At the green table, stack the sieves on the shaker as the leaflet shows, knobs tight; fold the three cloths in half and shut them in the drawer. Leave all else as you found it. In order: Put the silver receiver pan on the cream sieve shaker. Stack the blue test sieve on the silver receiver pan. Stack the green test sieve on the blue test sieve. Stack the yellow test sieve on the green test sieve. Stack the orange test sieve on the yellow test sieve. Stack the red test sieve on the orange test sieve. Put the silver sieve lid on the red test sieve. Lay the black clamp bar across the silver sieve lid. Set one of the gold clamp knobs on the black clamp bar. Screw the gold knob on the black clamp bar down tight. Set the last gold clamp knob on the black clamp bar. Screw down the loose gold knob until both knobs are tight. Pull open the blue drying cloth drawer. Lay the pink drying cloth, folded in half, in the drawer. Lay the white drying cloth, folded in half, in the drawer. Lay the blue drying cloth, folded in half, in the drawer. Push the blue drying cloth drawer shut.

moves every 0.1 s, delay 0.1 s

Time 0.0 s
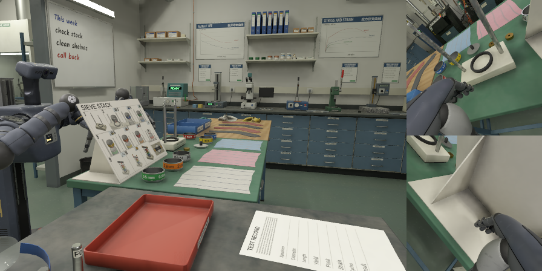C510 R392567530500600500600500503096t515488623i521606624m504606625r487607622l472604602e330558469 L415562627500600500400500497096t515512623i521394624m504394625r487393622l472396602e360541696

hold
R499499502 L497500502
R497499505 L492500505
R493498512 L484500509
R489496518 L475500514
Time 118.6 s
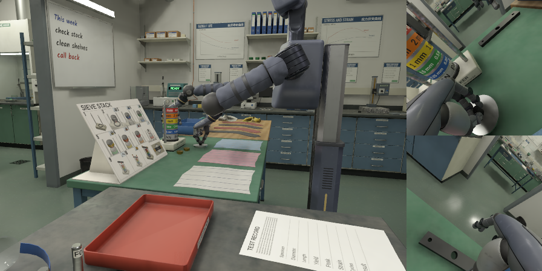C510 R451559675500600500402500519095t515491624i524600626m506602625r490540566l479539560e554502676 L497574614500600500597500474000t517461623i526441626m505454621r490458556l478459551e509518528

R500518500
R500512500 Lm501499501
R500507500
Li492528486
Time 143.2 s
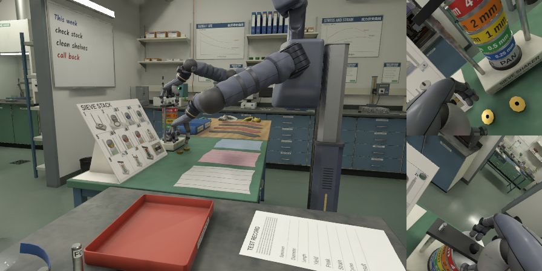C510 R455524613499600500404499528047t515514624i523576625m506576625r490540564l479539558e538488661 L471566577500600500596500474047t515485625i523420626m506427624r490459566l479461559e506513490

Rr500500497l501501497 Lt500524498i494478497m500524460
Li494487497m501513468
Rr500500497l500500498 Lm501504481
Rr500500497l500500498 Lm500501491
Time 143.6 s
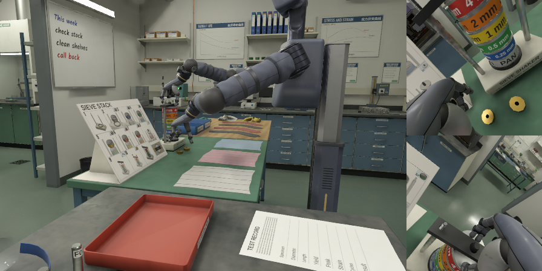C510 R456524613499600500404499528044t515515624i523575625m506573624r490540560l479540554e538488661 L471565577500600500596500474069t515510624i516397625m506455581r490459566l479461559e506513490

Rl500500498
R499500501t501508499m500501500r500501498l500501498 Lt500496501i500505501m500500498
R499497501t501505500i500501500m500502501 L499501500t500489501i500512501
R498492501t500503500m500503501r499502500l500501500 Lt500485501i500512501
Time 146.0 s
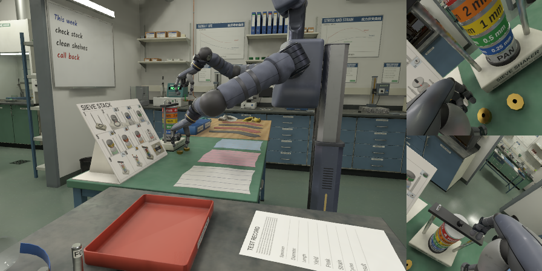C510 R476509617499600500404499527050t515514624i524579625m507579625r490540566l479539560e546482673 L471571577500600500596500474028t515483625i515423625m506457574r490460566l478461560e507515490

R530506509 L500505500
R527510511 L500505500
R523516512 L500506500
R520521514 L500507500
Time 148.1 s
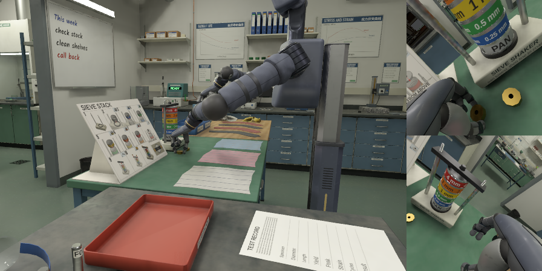C510 R504532633500600500404500527050t515514624i524579625m507579625r490540566l479539560e575491692 L471578577500600500596500474015t515474625i514432627m506457574r490460566l478461560e509518491

Lt501486495i502514495
Lt501486496m500500497r500500497l501500497
Li501512497m500500497r500500497l501500497
Lt501492498i501507498m500500497
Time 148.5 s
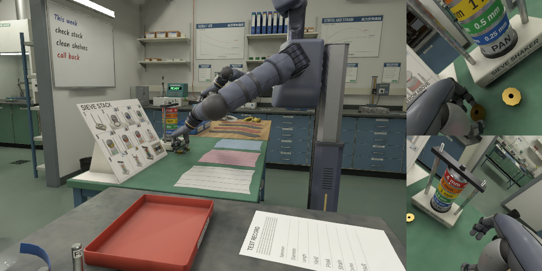C510 R504532633500600500404500527050t515514624i524579625m507579625r490540566l479539560e575491692 L471578577500600500596500474014t515474624i515433625m506456571r490460563l479461557e509519491

Lt501493499i501506499m500500497r500500497l500500498
Lm500500497r500500497l500500498
Lt500493499m500500497r500499498l500499498
Lm500499498
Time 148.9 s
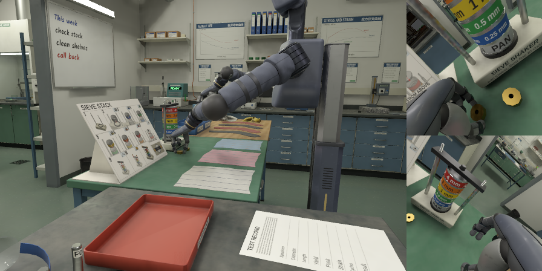C510 R504532633500600500404500527050t515514624i524579625m507579625r490540566l479539560e575491692 L471578577500600500596500474015t515474624i515432625m506456567r490460559l479461554e509519491

hold
Lr500499499l500499499
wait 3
Ri499501500
Rt500494501i498508501m499491497
Rt500485501i495517501m498472479
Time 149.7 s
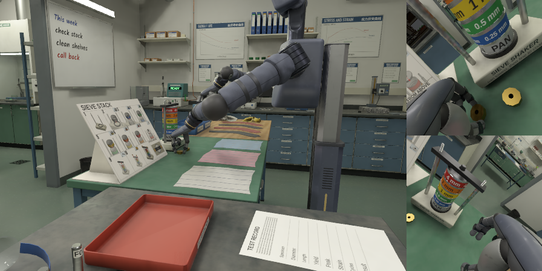C510 R504532633500600500404500527051t515514624i523580625m507579625r490540566l479539560e575491692 L471578577500600500596500474015t515474624i515432626m506455565r490458558l478459553e509519491

Rt501478499i495521499m499466460
Rt501480498i494518497m501478461
Rm501492475
Rt500495499i497504499m501499488
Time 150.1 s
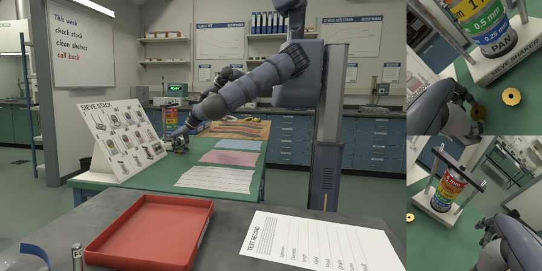C510 R504532633500600500404500527069t515490624i517604624m506544584r490540566l479539560e575491692 L471578577500600500596500474015t515474624i515432626m506455565r490458558l478459553e509519491

Rm501499494
Rm500500496
Rt500508501i500493501 L501499500
Rt500512501i500488501 L501497500
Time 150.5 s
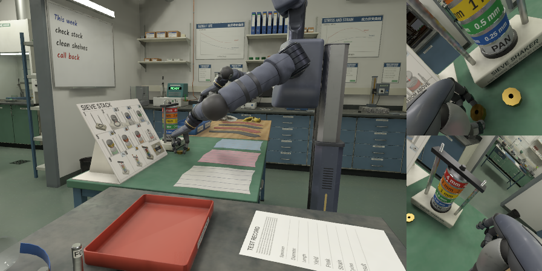C510 R504532633500600500404500527071t515488623i515604624m506544575r490540566l479539560e575491692 L471578577500600500596500474015t515474624i515432626m506455565r490458558l478459553e509519491

Rt500512501i500488501 L500493500
Rt500513500i500493499 L500489500
Rt500513500i500492499 L500486500e496492498
Rt500513500i500491500 L500481500i501508498e495490498
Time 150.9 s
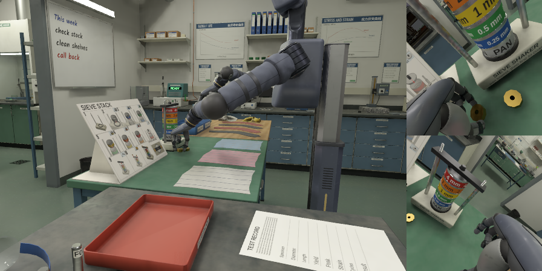C510 R504532633500600500404500527047t515504624i515589626m506544575r490540566l479539560e575491692 L471575577500600500596500474015t515474624i515432626m506455565r490458558l478459553e508518490

Rt500505500i500490500 L500476500t500491498i501510498m500500499r499499499e495489498
Rt500504500i500495500 L500473500t501489497i502511497m500500498l500500499e494488498
Rt500499500i500500499 L499470500t501488497i502512497r500499498
Rt500508499i500493499m500500499r500500499l500500499 L499469500t501487497i502513497l500499499
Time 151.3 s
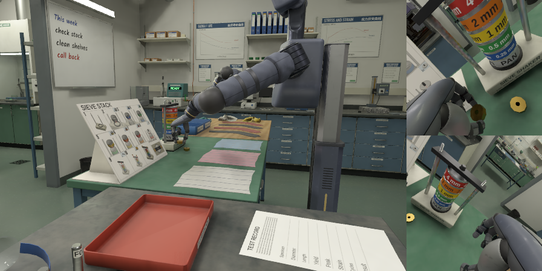C510 R504532633500600500404500527033t515513624i515579626m506544575r490540566l479539560e575491692 L471564577500600500596500474015t515474624i515433625m506455564r490458557l478459552e506513490

Rt500501500i500499500r499500500 L498469499t502485496i502515496r500499499
Rt500505500i500494500 L498469499
Rt500498500i500502500r500500501 L499469500m500499499
Ri500502500m500500501 L498468500e494484501
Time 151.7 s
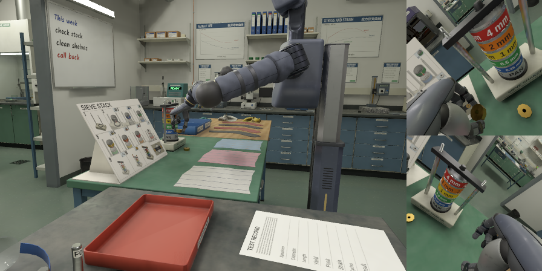C510 R504532633500600500404500527028t515517624i515576625m506544574r490540566l479539559e575491692 L470550577500600500597500474014t515473624i515433625m506455563r490457556l478458551e503507489

L498469500e494483500
L498469500e494483503
L499469500
L499468500
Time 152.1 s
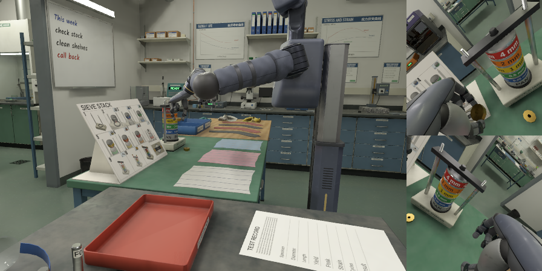C510 R504532633500600500404500527031t515515624i515578625m506544575r490540566l479539559e575491692 L469536577500600500597500474015t515473624i515433625m506454563r490457556l478458551e501500490

L498468500
L498469500
L498469500
L498469500
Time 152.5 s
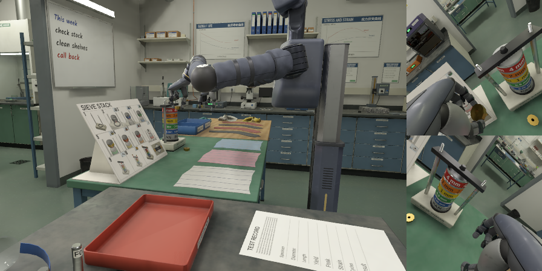C510 R504532633500600500404500527031t515515624i515578625m506544575r490540566l479539559e575491692 L469522577500600500596500474015t515473624i515433625m506454563r490457556l478458551e499494491

R499501498 L496472502
R498503495 L494476505e496484508
R496507491 L491482509
R493510485 L486488513
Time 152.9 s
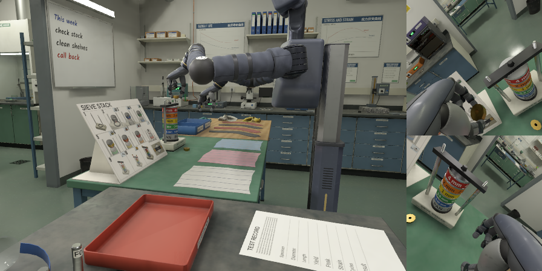C510 R503533632500600500404500527031t515515624i515578625m506544575r490540566l479539559e574492691 L466511578500600500596500474015t515473624i515433625m506454563r490457556l478458551e497487494

R490514479 L483494517
R489517475 L480498520
R488517473 L479500522
R487517473 L480500522
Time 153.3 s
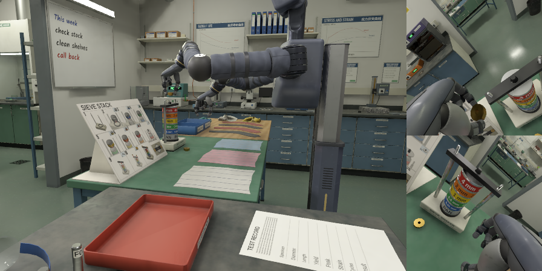C510 R498539622500600500404500527031t515515624i515578625m506544575r490540566l479539559e566496686 L458508586500600500596499474015t515473624i515433625m506454563r490457556l478458551e496484502

R488518473 L483502519
R489518473499499500500 L486504515
R488517473 L491507509
R488518473500500500500 L497509503
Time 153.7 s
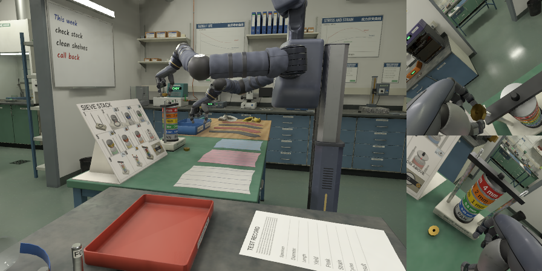C510 R493547610500600499403500526031t515515624i515578625m506544575r490540566l479539559e556502677 L451510594500600500596500474015t515473624i515433625m506454563r490457556l478458551e496484512

R487519475e484515476 L499509500
R486520478 L500507500
R486522482 L501504500
R485525486 L501501500
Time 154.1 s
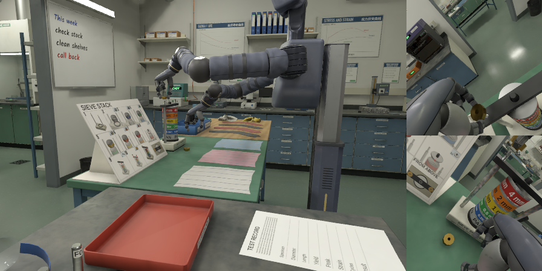C510 R487556599501600500403501526031t515515624i515578625m506544575r490540566l479539559e548508667 L451514595500600500596500474015t515473624i515433625m506454563r490457556l478458551e496486513

R485525489
R486523490
R489517493
R493512496
